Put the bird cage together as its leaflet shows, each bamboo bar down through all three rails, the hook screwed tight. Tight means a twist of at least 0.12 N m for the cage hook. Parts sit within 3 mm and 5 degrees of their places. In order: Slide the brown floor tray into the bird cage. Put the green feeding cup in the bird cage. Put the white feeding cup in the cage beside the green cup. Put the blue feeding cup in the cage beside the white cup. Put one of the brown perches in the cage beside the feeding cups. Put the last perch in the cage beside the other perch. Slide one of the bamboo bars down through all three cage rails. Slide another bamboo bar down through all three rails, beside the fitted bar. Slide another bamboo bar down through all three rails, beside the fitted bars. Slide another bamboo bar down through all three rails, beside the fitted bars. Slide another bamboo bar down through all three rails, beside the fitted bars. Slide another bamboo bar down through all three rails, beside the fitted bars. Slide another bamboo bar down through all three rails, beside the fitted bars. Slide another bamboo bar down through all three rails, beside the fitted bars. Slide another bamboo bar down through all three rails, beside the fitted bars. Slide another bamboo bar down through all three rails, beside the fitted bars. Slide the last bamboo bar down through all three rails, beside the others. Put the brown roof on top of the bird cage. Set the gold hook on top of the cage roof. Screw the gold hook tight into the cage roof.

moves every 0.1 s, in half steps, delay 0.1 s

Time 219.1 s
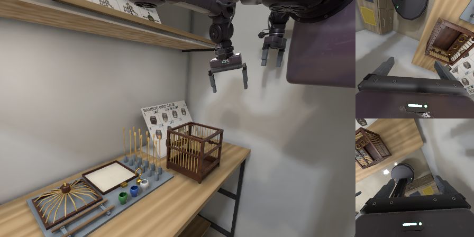C516 R616488476500600500587500550110e674403428 L553516428530594515407525528110e481451365

L480522501481420482500e485548481
L478526498479420484500e490544478
L473528496479418484500e490542475
L472528494479418484500e490542472
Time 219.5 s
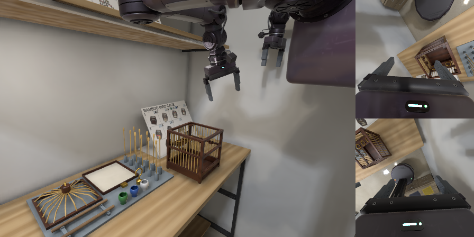C516 R616488477500600500587500550110e674402428 L548522428531593520414537465110e478461359

L471528493478418482500e492542471
L470530491476418483500e494540474
L467530488477418485500e496536473
L465532485477418485500e497534471
